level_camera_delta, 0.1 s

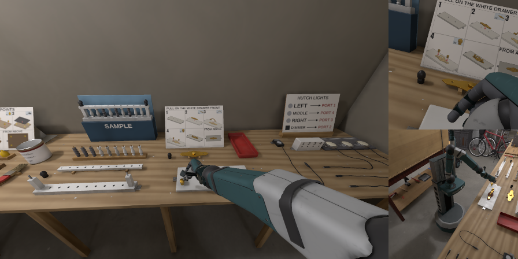R -39 513 428, -50 85 15, 14 -9 99, 18, tips 15 24 124, 15 71 125, 6 44 74. Base. Head 12 31. Camera 1451, 0 52 86, 100 0 0

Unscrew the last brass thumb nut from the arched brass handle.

R510494505501492487504t500496500i500503500m500500501 B500500500 E500501
